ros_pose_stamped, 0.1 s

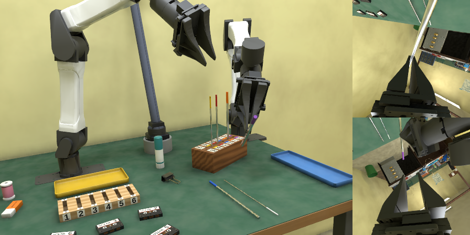R 313 41 1099, 68 37 -63, -15 91 38, 29. L 386 106 929, 72 -51 -47, 50 85 -16, 7. Camera 987 -324 1137, -90 37 -23, 39 92 -6
right_pose: {position: {x: 0.3130, y: 0.0408, z: 1.0994}, orientation: {x: 0.004, y: 0.903, z: 0.209, w: 0.374}}
right_gripper: {position: 0.0288}
left_pose: {position: {x: 0.3862, y: 0.1057, z: 0.9291}, orientation: {x: 0.188, y: 0.836, z: -0.200, w: 0.475}}
left_gripper: {position: 0.0068}

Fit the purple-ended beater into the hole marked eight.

right_pose: {position: {x: 0.3128, y: 0.0406, z: 1.0993}, orientation: {x: 0.004, y: 0.903, z: 0.209, w: 0.375}}
right_gripper: {position: 0.0284}
left_pose: {position: {x: 0.3788, y: 0.1004, z: 0.9483}, orientation: {x: 0.217, y: 0.797, z: -0.224, w: 0.517}}
left_gripper: {position: 0.0000}
